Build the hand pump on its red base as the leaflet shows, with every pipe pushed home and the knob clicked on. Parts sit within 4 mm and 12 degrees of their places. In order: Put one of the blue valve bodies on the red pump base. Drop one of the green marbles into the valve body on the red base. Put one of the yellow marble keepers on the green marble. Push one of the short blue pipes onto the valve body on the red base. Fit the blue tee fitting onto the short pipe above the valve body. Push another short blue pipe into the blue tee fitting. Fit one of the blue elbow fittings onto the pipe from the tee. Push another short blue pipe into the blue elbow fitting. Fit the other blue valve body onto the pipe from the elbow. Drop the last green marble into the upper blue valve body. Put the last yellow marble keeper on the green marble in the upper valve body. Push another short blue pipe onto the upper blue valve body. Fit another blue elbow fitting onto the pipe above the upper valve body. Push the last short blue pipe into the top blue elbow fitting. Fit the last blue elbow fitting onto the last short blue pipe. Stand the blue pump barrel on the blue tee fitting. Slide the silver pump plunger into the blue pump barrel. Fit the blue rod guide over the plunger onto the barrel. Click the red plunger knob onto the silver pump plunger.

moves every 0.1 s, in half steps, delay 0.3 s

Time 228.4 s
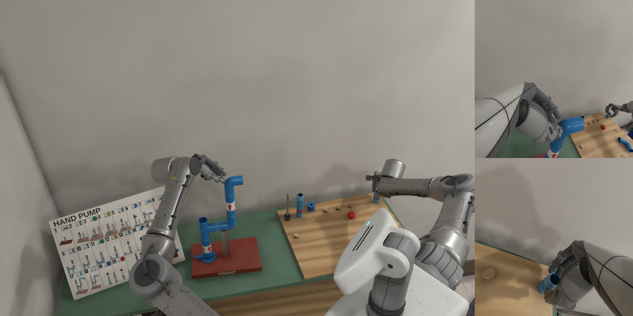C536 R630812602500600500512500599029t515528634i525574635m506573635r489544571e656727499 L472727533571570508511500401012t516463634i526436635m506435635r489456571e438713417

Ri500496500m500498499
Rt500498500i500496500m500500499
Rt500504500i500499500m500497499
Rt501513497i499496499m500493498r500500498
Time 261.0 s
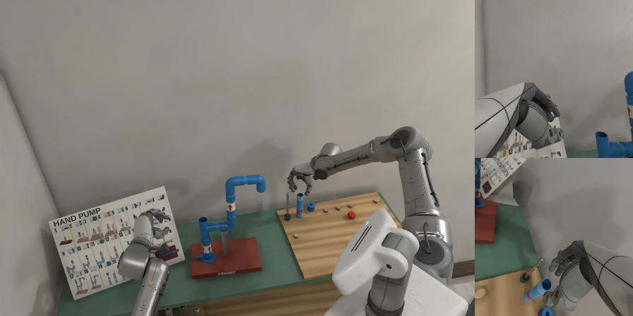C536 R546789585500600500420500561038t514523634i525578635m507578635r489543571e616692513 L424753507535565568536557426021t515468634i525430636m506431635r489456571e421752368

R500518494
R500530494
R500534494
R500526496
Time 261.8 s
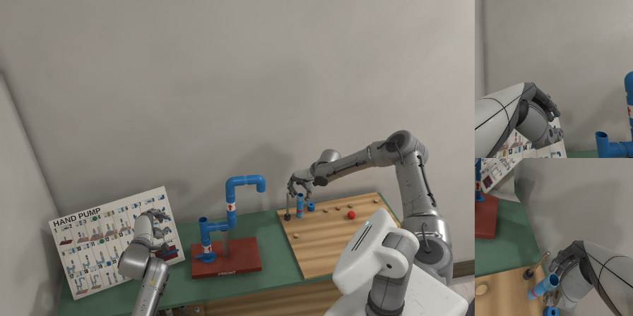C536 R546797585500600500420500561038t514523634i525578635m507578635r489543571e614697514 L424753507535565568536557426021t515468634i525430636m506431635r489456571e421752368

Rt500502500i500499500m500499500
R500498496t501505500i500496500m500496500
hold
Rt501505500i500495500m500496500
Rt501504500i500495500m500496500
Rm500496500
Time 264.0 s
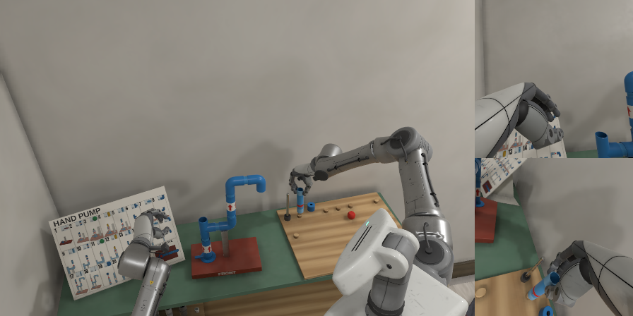C536 R546789585500600500420500561018t516533634i526568635m507568635r489544565e616692513 L424752507535565568536557426021t515468634i525430636m506431635r489456571e421752368

R485392470t502521493e515450480
R481394463t502521493r500502499e513452478
R477396459t502521493e511454478
R475398457t502521493e507458480
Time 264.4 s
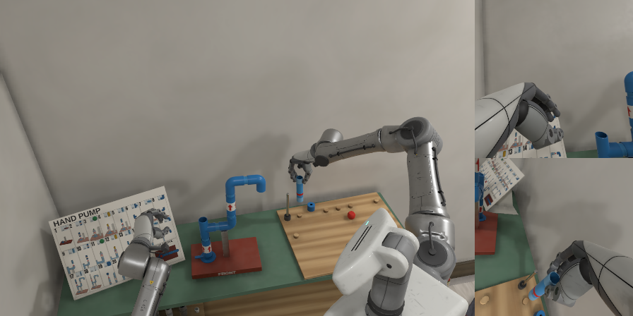C536 R544767581500600500420500561018t516533634i526568636m507567634r489545561e622679508 L425752507535565568536557426021t515468634i525430636m506431635r489456571e421752368

R471398453500498500500t502521493m499492497e503458480
R467400451500494500500t502521493e498464482
R465404449500490500500t502521493e494468486
R461406449498486500500t502521493e488470488
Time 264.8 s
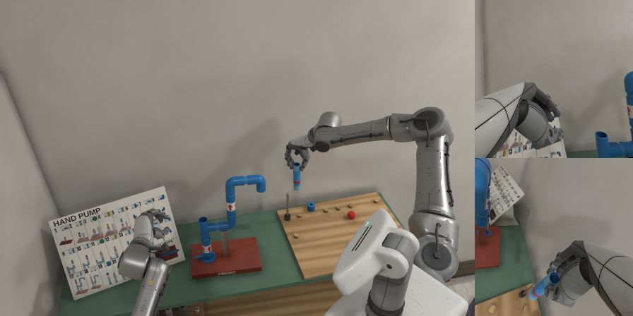C536 R539746573500600500420500561018t516533634i527568635m507567634r489547560e626669503 L424752507535565568536557426021t515468634i525430636m506431635r489456571e421752368

R457408447498484500500t502521493
R456410445500482498500t502521493
R452412445500482498500t502521493
R448416445498480500500t502521493e462472493
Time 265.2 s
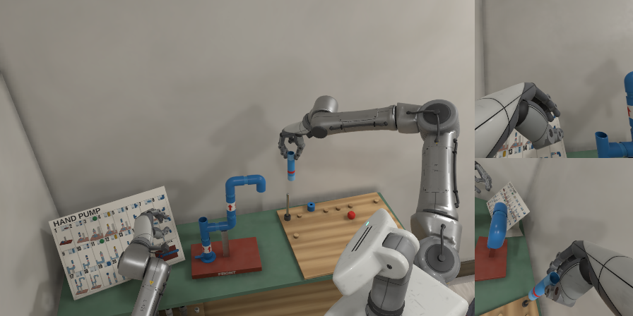C536 R532726563500600500416500554018t516533634i527568635m506567634r489547560e626662499 L424752507535565568536557426021t515468634i525430636m506431635r489456571e421752368

R444418444498480500500t502521493
R440422444500478500500t502521493
R436426444500478500500t502521493
R431430446500476500500t502521493e436480498
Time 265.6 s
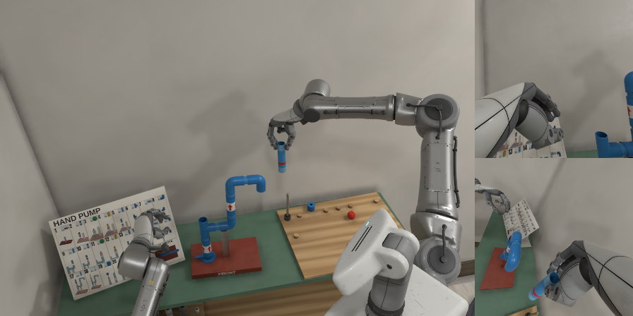C536 R521708552500600500409500542018t516533634i527568635m506567634r489547560e620656497 L424752507535565568536557426021t515468634i525430636m506431635r489456571e421752368

R427436448500476500500t502521493e426480496
R419444450500476500500t502521493e416486498
R411454454500476500500t502521493e406496499
R405468459500476500500t502521493e398504499
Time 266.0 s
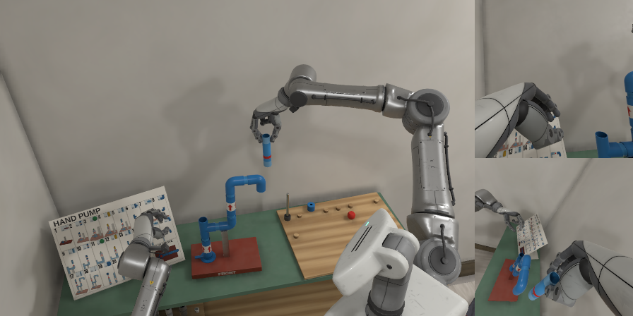C536 R509695542500600500404500528018t516533634i527568635m506567634r489547560e612652496 L424752507535565568536557426021t515468634i525430636m506431635r489456571e421752368

R401484465500476502500t502521493e392512499
R399508473500478502500t502521493i497487495e388524501
R402530481500478502500t502521493e386538501
R412552490500478502500t502521493
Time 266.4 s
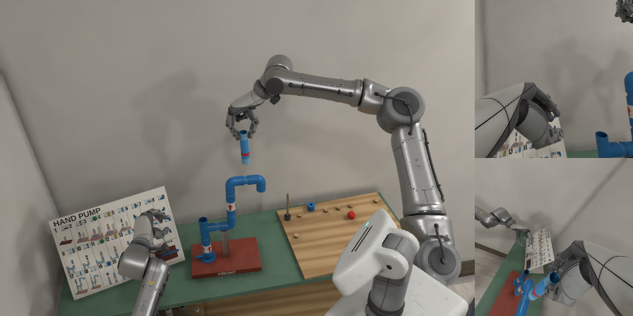C536 R488685532501600500400501509018t516533634i527568635m506567634r489547560e589650495 L424753507535565568537557426021t515468634i525430636m506431635r489456571e421752368

R422568498500478502500t502521493
R438582504500478502500t502521493
R450592507502480502500t502521493
R462600507502480502500t502521493e438568504
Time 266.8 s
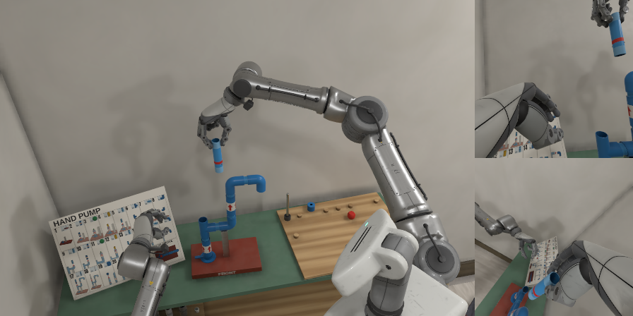C536 R470691528500600500400500494018t516533634i526568635m506567634r489547560e572656495 L424753507535565568537557426021t515468634i525430636m506431635r489456571e421752368

R470602505502482500500t502521493
R480604505500484500500t502521493
R488604504500484502500t502521493
R494594504500488502500t502521493e476560505
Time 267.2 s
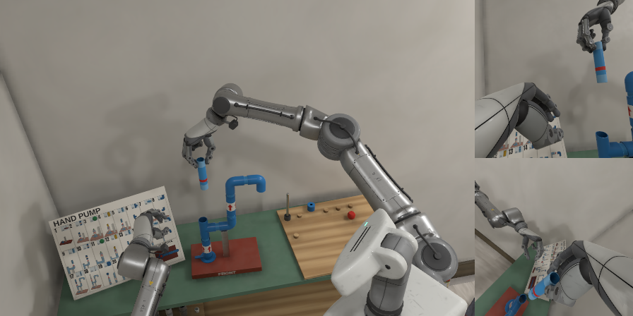C536 R456713530500600500403500477018t516533634i526568635m506567634r489547560e555673497 L424753507535565568537557426021t515468634i525430636m506431635r489456571e421752368

R498578500502490502500t502521493
R502554498502494500500t501521493
R504536496t501521493
R504516496t501521493
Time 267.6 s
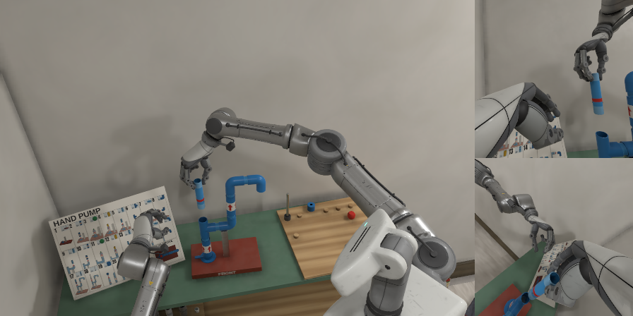C536 R453734531500600500406500467018t516533634i526568635m506567634r489547560e552685499 L424753507535565568537557426021t515468634i525430636m506431635r489456571e421752368

R506508498t501521493
Rt501521493
Rt501521493
Rt501521493
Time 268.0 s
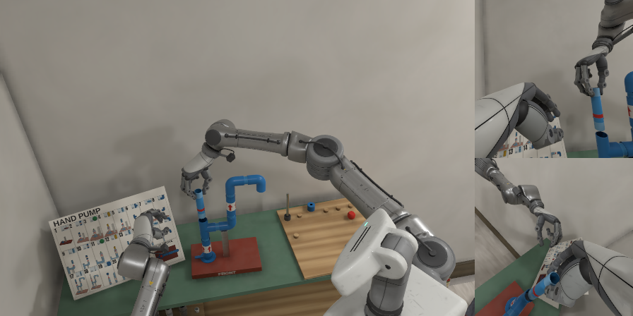C536 R452741531500600501406500465018t516533634i526568635m506567634r489547560e552688500 L424753507535565568537557426021t515468634i525430636m506431635r489456571e421752368

Rt501521493
Rt501521493
Rt501521493
R506498496t501521493
R510498496t501521493
Rt501521493
Rt501521493
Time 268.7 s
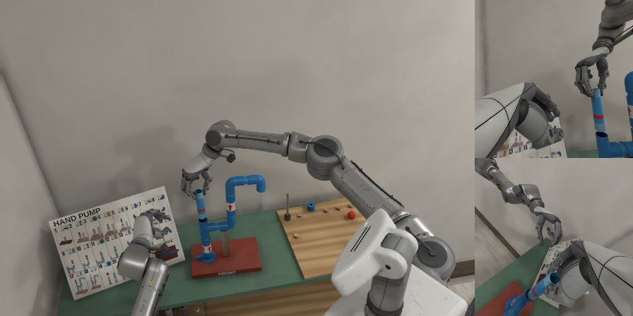C536 R453741531500600501406500465018t516533634i526568635m506567634r489547560e552688500 L424753507535565568537557426021t515468634i525430636m506431635r489456571e421752368

Rt501521493
Rt501521493
Rt501521493
R502502498498498500500t501521493m500493498
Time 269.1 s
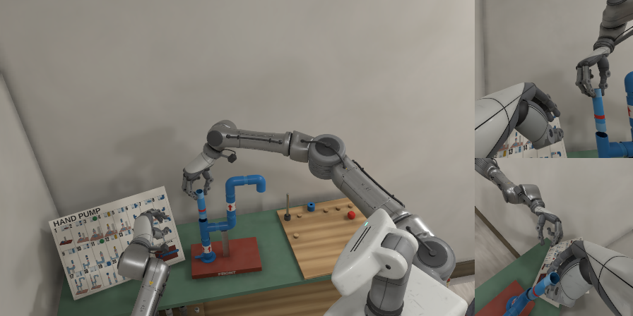C536 R453741531500600501406500465018t516533634i526568635m506567634r489547560e553688500 L424753507535565568537557426021t515468634i525430636m506431635r489456571e421752368

R502506498496498500500t501521493
R502510498496500500500t501521493
R502508498t501521493i497486496
R504510498t501521493
R504514498t501521493
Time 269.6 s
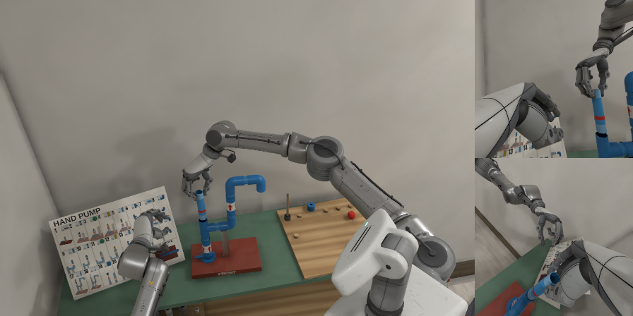C536 R453742531500600499407500464018t516533634i526568635m506567635r489547560e551689500 L424753507535565568537557426021t515468634i525430636m506431635r489456571e421752368

R504518498t501521493i498486495m500492497
R504520498498500500500t500521493
R506524498t500520494
R506530500t500521493
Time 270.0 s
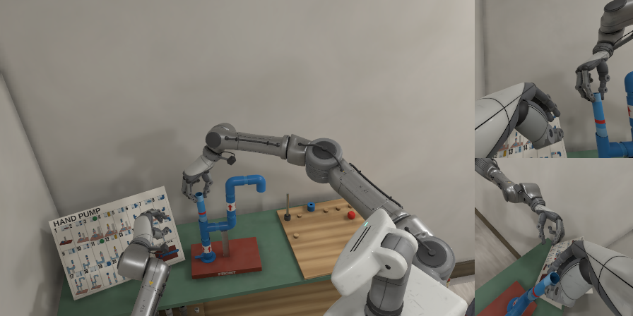C536 R452745531500600498406499465018t516533634i525568636m506567635r489547560e551691500 L424752507535565568537557426021t515468634i525430636m506431635r489456571e421752368

R504522502t500521493m500493497
R506514498t500522493
R506514496t500522493
R504512498t500522493
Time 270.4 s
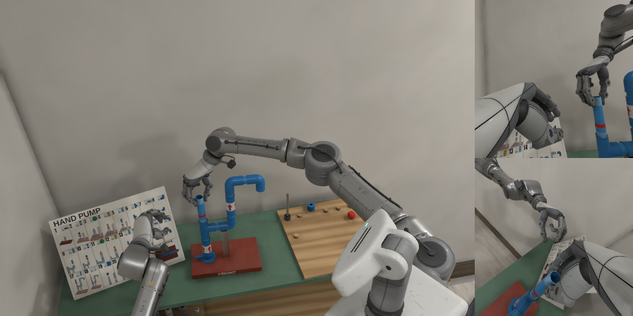C536 R452749531500600497406499465018t516533634i526567635m506566635r489547560e551694501 L424753507535565568537557426021t515468634i525430636m506431635r489456571e421752368

R504508498t500522493
Rt500522493
Rt500522493
Rt500522493
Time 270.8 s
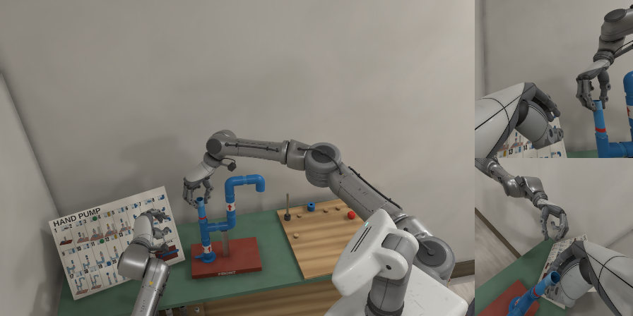C536 R452751531500600497406499465018t516533634i526567635m506566635r489547560e551695501 L424752507535565568537557426021t515468634i525430636m506431635r489456571e421752368

Rt500522493m500494498
Rt500522493
Rt500522493
R504500500t500522493
R504500500498498502500t500515495i498491497m500496498
R504500500t500504499i499497499m500499499
Rt500499500i500501500m500501500
